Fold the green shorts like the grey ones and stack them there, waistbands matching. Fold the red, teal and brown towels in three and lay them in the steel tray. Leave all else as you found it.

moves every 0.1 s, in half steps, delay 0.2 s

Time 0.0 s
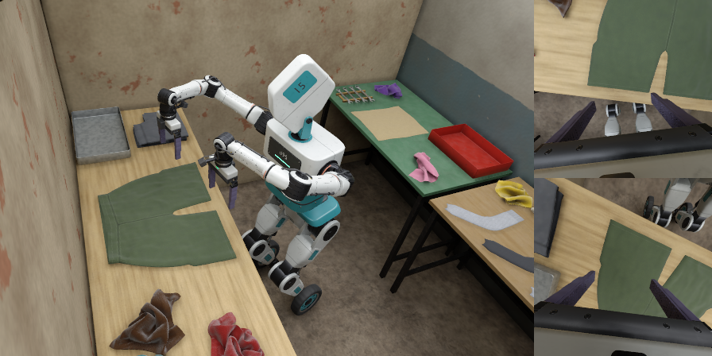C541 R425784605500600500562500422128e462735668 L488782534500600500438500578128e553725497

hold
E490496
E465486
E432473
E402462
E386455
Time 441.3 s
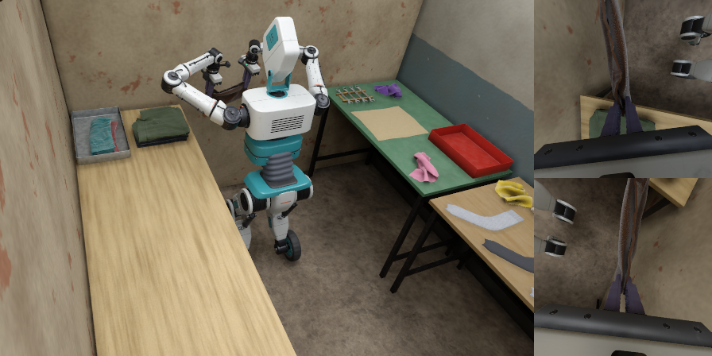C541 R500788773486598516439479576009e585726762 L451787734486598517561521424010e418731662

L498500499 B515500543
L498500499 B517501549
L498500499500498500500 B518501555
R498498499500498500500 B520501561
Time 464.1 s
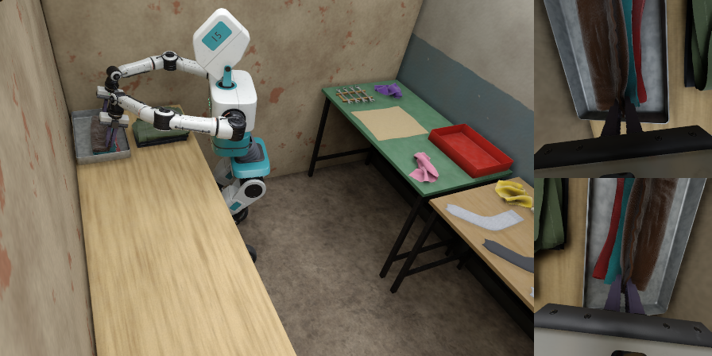C541 R317821707473596488412471463009e399751755 L339821649473596488588529537010e418750613

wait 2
R502500502500500498510 L502500500500500498510
R504500502502500496521 L504502500502500496520
R507500505503500492500 L508502503503500492500
R512500503503500490518 L512500503503500490530
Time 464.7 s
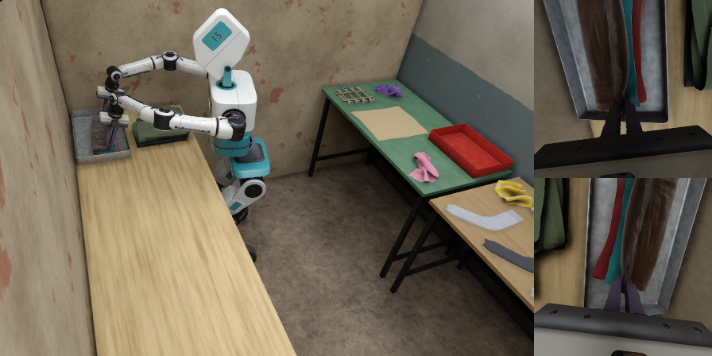C541 R318821707474596488412471463012e399751756 L339820649474596489588529537010e418750613

R514500504503500492500 L513498508503500492500
R514498504505500493504 L513498506503500492512
R511496505505500491500 L511498505505500491500
R509498505503500490500 L509498505505500491500
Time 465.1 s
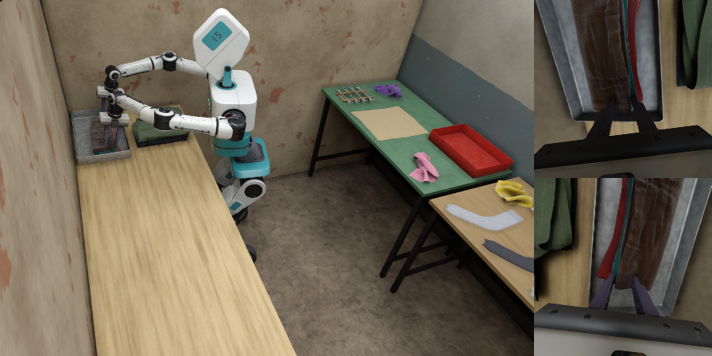C541 R320821708479597491410477462044e398751754 L342820650479597491590523538044e418750614

R510498503503500494500 L509498505503500494500
R508498503502500496500 L508498503500500496500
hold
hold
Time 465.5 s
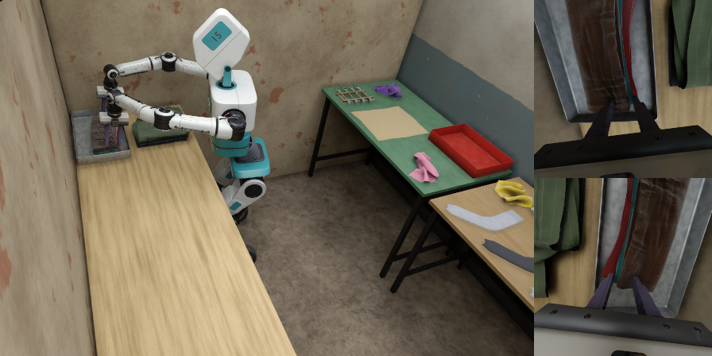C541 R322820709485599494409483461044e398751751 L344820651485599494591516539044e418751615

hold
hold
R500488500 L500488500
R500472498 L500472498
R502452496500500502500 L502452496500500502500
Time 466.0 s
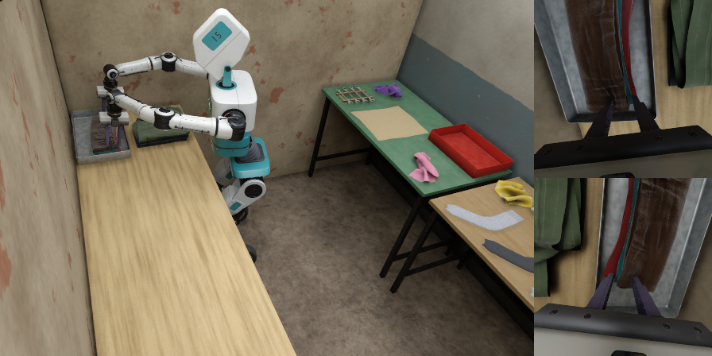C541 R323820709485599494409484461044e398751750 L344820651486599494591516539044e418751616

R505440493498500504500 L505440491498500504500e506460487
R515432480498500504500 L515434480498500504500
R528434465498500504500 L526432465498500504500
R538440454500500504500 L538438452500500504500
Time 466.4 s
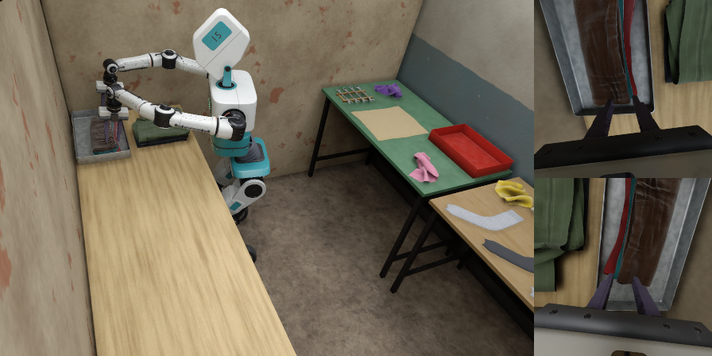C541 R323810708484598493409482462044e399746751 L345810650484598493591517539044e419745614

R546448449500500504509 L546448449500500504509
R553458446498500502500 L553458448498500502500
R555464446496500500519 L557466446496500500519e537470432
R559470447496500500500 L561472445e540472432
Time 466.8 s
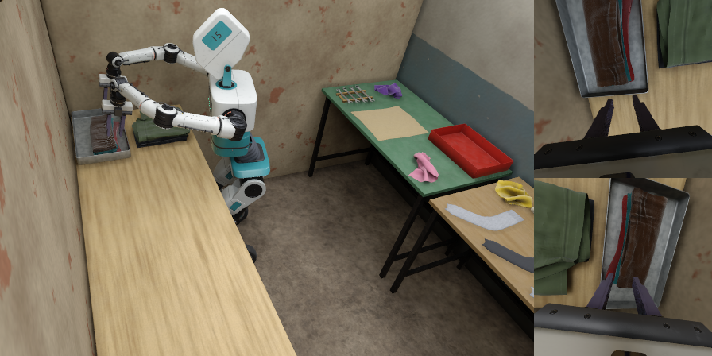C541 R331797699481598492410479462044e400738753 L352797640480598492590521538044e424737598

R563476447498498500509 L563476445498500498510
R565478447498498500500 L561478443498500500500
R565480447498500500509 L560480441498500500509
R565480447 L560482441500500500500
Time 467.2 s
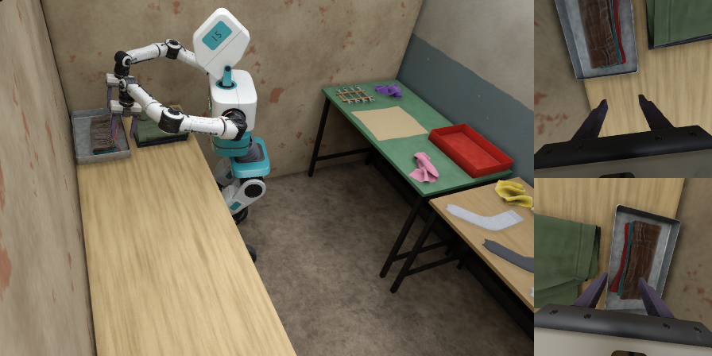C541 R344790687480597490410477462072e402733754 L366790628480597490590523538073e433731583

R565484447500500500509 L560482441500500500509
R567486450500500502500e509474479 L558484439e559498445
R568484452500500502509 L558486439500500500509e563502447
R568486452 L558486437e565510447
